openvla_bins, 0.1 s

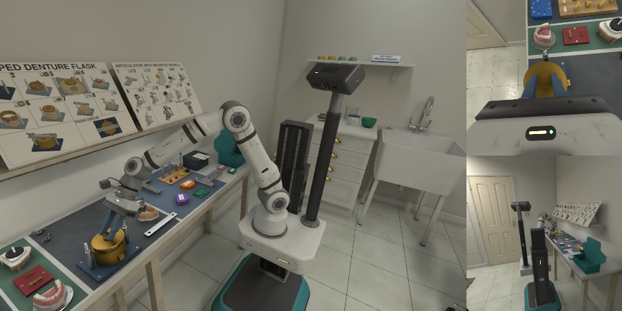R -400 248 728, -35 91 -22, -87 -23 44, 29. Base. Camera 645, 4 -91 -40

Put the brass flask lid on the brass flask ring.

127 131 130 128 128 128 0 128 128 128
